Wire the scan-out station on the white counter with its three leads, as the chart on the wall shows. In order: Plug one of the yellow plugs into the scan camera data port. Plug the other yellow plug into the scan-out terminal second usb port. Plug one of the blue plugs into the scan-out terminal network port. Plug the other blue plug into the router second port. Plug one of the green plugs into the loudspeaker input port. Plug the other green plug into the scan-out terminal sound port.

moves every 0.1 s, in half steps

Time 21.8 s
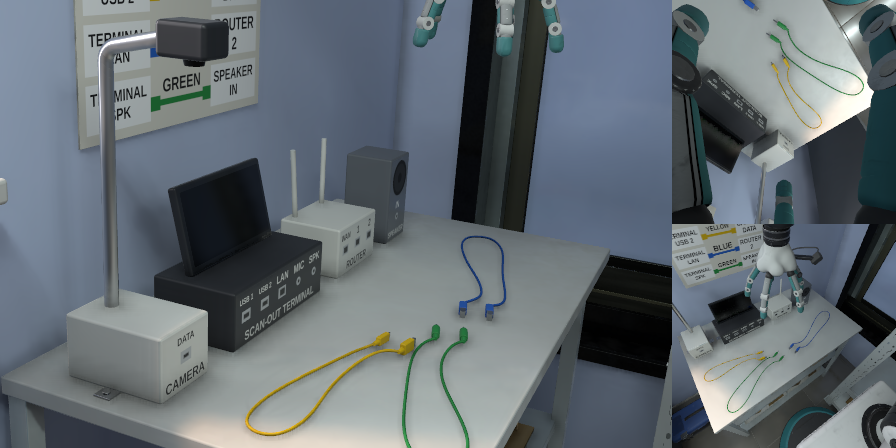C517 R546526533500600500451500413158t500410647i585472647m553573647r447573647l415472647e640448497

R503498502
Ri502499499l498499499
Ri510497495l490497495
Ri519494489l481494489
Ri518494489l482494489
Ri516495489l484495489
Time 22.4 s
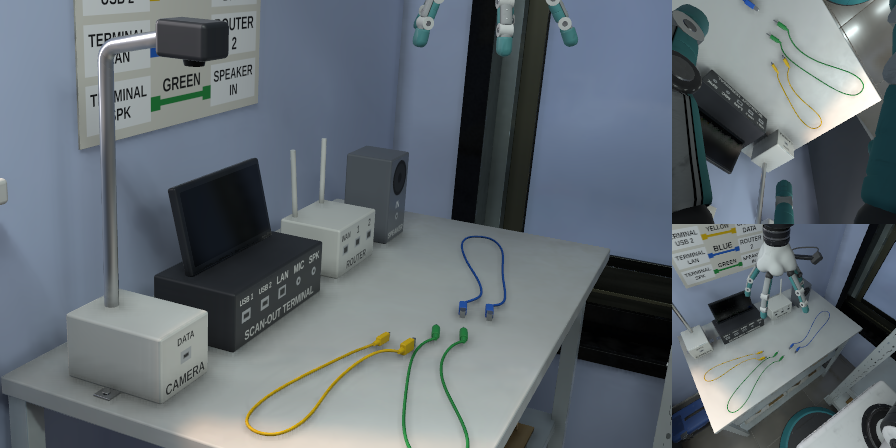C517 R546526533500600500451500413158t500410647i603466637m553573647r447573647l397466637e640448497

Ri512496491l488496491
hold
hold
R503502499
R501518503t500504500m498497500r502497500
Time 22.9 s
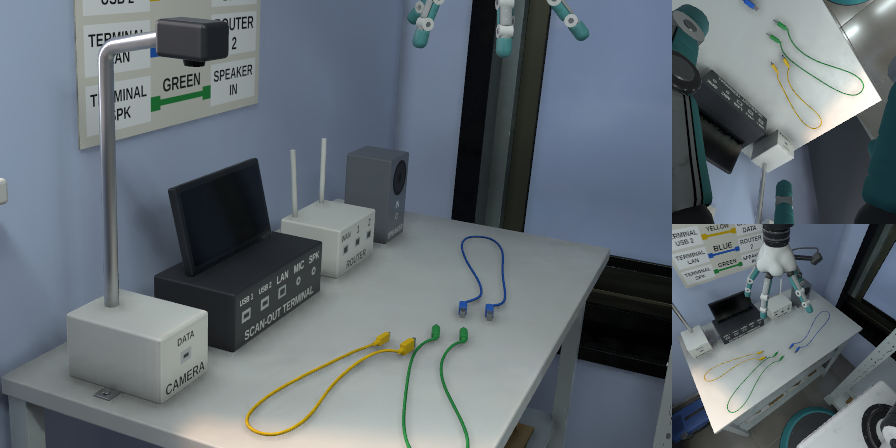C517 R546526533500600500451500413158t500410647i613463629m553573647r447573647l387463629e639448497

R499538506500498500500t500507500m496494500r504494500
R496570511500496500500t500510500m494492500r506492500
R491600515499496502500t500510500m494492500r506492500
R489622519499496502500t500509500m494492500r506492500
R488630521500494500500t500507500m494491500r506491500
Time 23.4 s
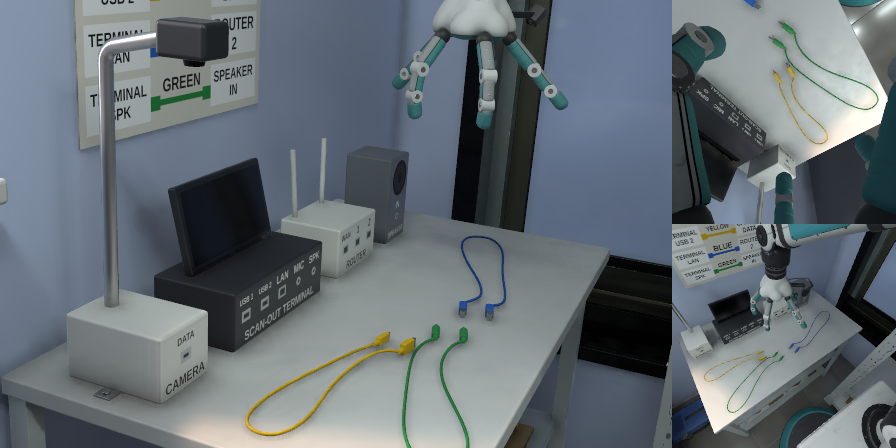C517 R543552537501600499454500411134t500425647i613463629m544561647r456561647l387463629e631450500

R489624519502494501500t500505500m494491500r506491500
R491610515501496503500t500505500m494491500r506491500
R494580510501496503500t500506500m493491500r507491500
R498550508t500507500m493491500r507491500
R500522504t500508500m493491500r507491500
